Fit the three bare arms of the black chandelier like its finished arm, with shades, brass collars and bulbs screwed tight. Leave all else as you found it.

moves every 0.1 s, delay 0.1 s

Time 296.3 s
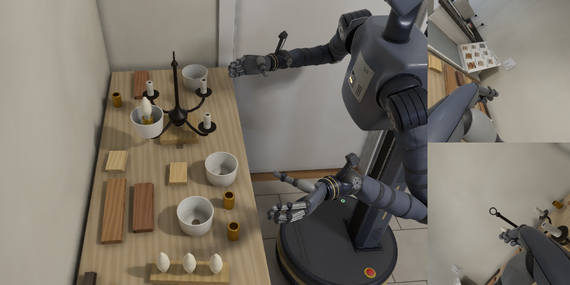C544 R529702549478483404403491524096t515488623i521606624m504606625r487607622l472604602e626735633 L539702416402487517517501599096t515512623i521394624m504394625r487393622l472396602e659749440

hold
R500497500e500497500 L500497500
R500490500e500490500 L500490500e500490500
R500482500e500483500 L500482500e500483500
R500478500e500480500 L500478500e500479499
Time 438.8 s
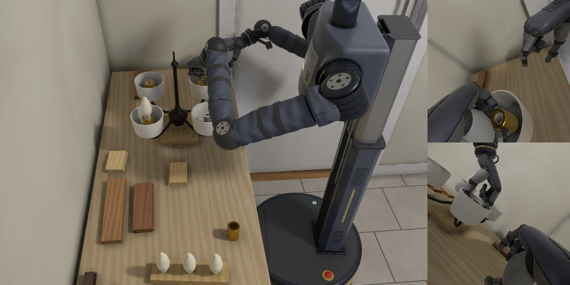C544 R507733604452585477423447464032t515514624i515579626m506544574r490540566l479539560e620731612 L490724565500600500555501416017t513475624i515432625m506455569r490458561l478459556e511702469

Lt497480495
Lt498479495i504521494
Lt500478495i504521493
Lt500476496
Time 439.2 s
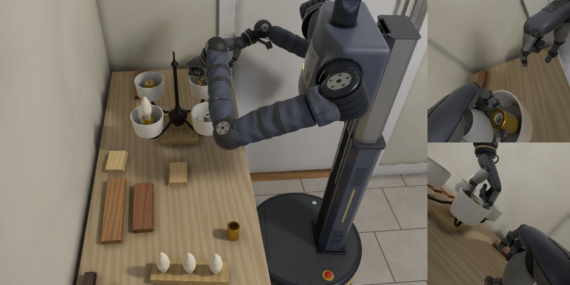C544 R507733604452585477423447464032t515514624i515579626m506544574r490540566l479539560e620731612 L490724565500600500555501416015t505474624i521433625m506455569r490458561l478459556e511702469

Lt502476496i501521493
Lt504476497i498521494
Li497521494
Lt497498500i503502500
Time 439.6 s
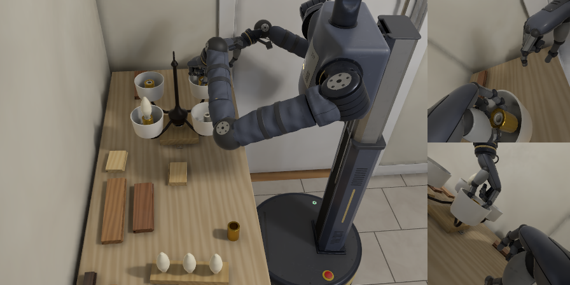C544 R507733604452585477423447464032t515514624i515579626m506544574r490540566l479539560e620731612 L490724565500600500555500416007t498468624i530438625m506455569r490458561l478459556e511701469

Lt496501500i505499500
Lt497503500i503497500
Lt502506500i498494500
Lt510509500i490491500
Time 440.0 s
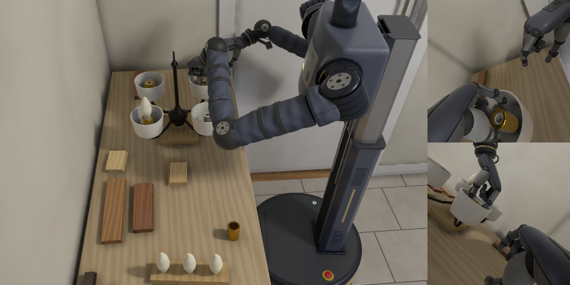C544 R507733604452585477423447464032t515514624i515579626m506544574r490540566l479539560e620731612 L490724565500600500555500416010t494471624i533436625m506455569r490458561l478459556e511702469

Lt516509500i484491500
Lt516507500i485494500
Lt511498499i491503499
Lt506487497i498513497
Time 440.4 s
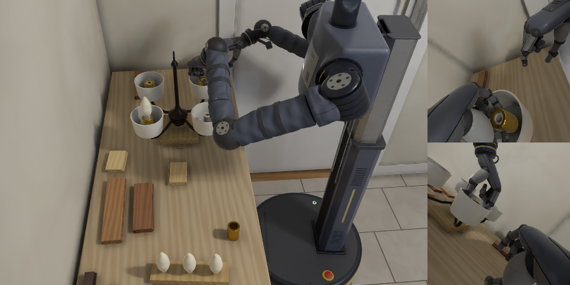C544 R507733604452585477423447464032t515514624i515579626m506544574r490540566l479539560e620731612 L490724565500600500555500416023t513479624i516428625m506455569r490458561l478459556e511702469

Lt503479495i502520495
Lt498480495i503520495
hold
Lt497480495i503520494
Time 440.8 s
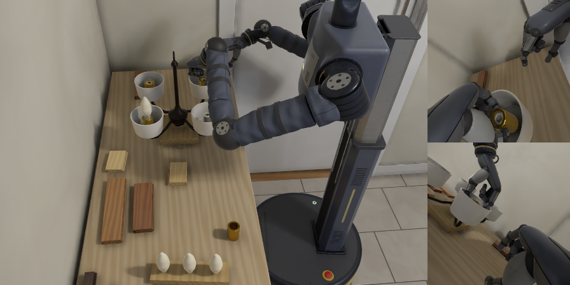C544 R507733604452585477423447464032t515514624i515579626m506544574r490540566l479539560e620731612 L490724565500600500555501416017t511475623i516432625m506455569r490458561l478459556e511702469

Lt499479495i504520494
Lt499478495i504521493
Lt500477496i503521494
Lt501476496i501521494
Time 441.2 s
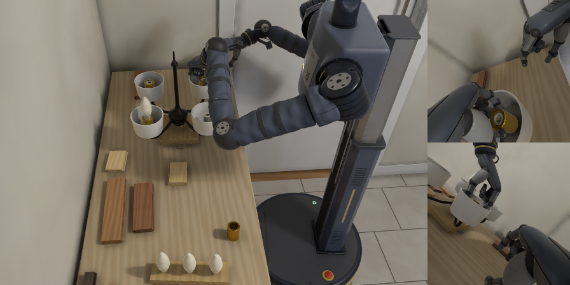C544 R507733604452585477423447464032t515514624i515579626m506544574r490540566l479539560e620731612 L490724565500600501555501416014t504473623i523434625m506455569r490458561l478459556e511702469

Lt503476497i500521494
Lt505476496i498521493
Lt497497500i504503500
Lt497500500i504499500
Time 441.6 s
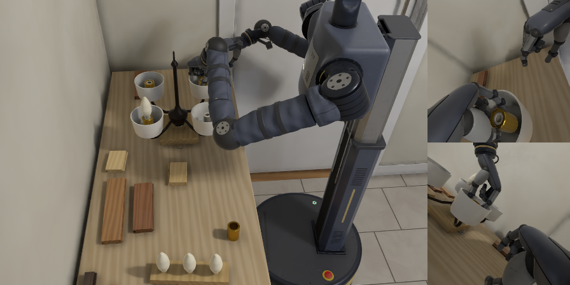C544 R507733604452585477423447464032t515514624i515579626m506544574r490540566l479539560e620731612 L490724565500600500555501416006t497468624i531439625m506455569r490458561l478459556e511702469

Lt496502500i504498500
L500501500t500504500i501496500
Lt507507500i494492500
Lt514509500i486491500
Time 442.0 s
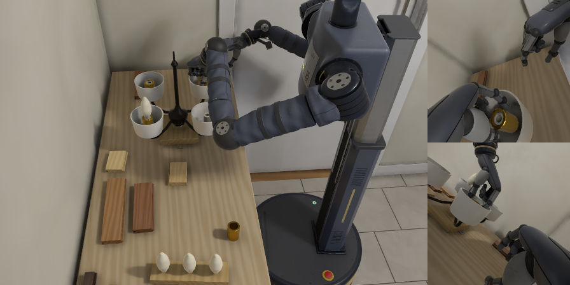C544 R507733604452585477423447464032t515514624i515579626m506544574r490540566l479539560e620731612 L490724565500600500555500416013t497472624i532434625m506455569r490458561l478459556e511702469

Lt517508500i483493500
Lt513502499i488499499
Lt507492498i495509498
Lt503482496i500518496
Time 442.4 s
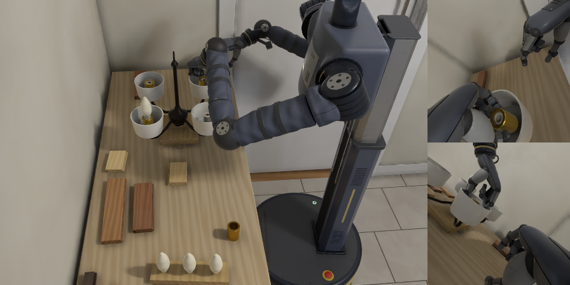C544 R507733604452585477423447464032t515514624i515579626m506544574r490540566l479539560e620731612 L490724565500600500555500416020t514477623i515429625m506455569r490458561l478459556e511702469

Lt502479495i502521495
Lt497481496i503520495
Lt497480495i504520494
Lt497480495i505521494
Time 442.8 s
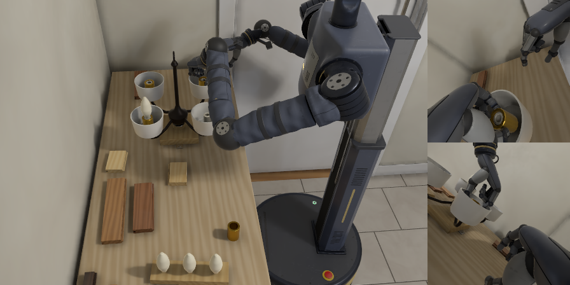C544 R507733604452585477423447464032t515514624i515579626m506544574r490540566l479539560e620731612 L490724565500600501555501416017t511475624i516431625m506455569r490458561l478459556e511702469

Lt499478495i505521494
Lt500477496i504521494
Lt501476496i502521494
Lt503476496i500521493
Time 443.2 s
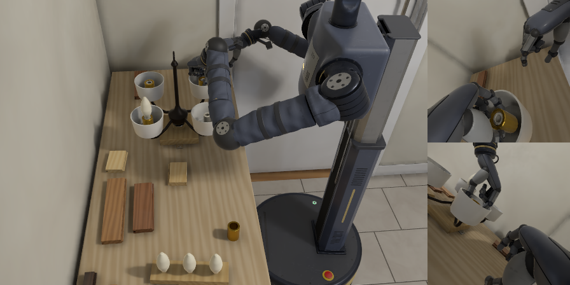C544 R507733604452585477423447464032t515514624i515579626m506544574r490540566l479539560e620731612 L491724565500600501555501416012t502472624i525434625m506455569r490458561l478459556e511702469

Lt505477496i498521493
Lt507478497i495521494
Lt497500500i503501500
Lt496503500i504498500
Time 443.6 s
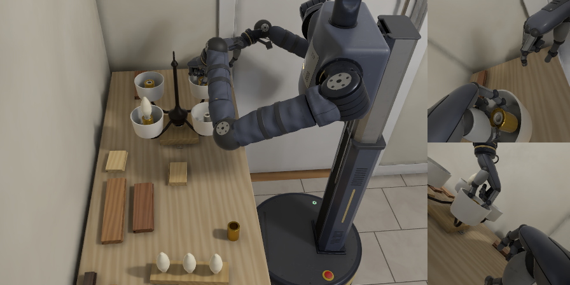C544 R507733604452585477423447464032t515514624i515579626m506544574r490540566l479539560e620731612 L491724565500600500555501416006t496468624i531439625m506455569r490458561l478459556e511702469

Lt498504500i503497499
Lt504507500i497493500
Lt511509500i489491500
Lt517509500i484492500
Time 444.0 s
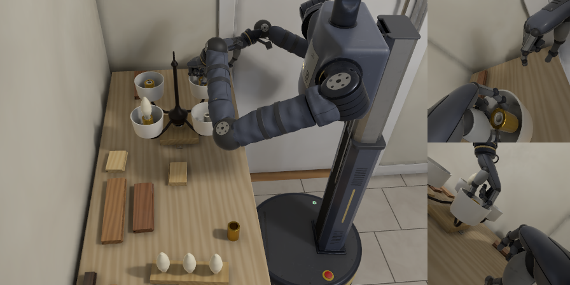C544 R506733604452585477423447464032t515514624i515579626m506544574r490540566l479539560e620731612 L490724565500600500555500416016t499475624i529432625m506455569r490458561l478459556e511702468

Lt515504500i486496500
Lt509496499i492505499
Lt504485497i498515497
L500500500t503479495i502521495
